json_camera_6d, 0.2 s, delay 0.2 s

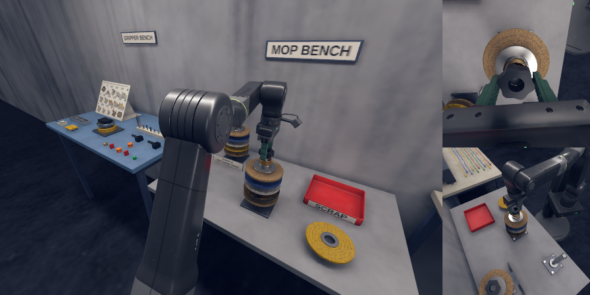R 172 21 705, 0 87 50, -51 43 -75, 54. Camera 633, 0 -87 -50
{"arm": {"position": [0.172, 0.021, 0.705], "rotation": [0.861, 0.252, -0.442, -0.509, 0.427, -0.748], "gripper": 0.054}}

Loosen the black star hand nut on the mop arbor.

{"arm": {"position": [0.172, 0.020, 0.705], "rotation": [0.917, -0.198, 0.347, 0.399, 0.453, -0.797], "gripper": 0.044}}
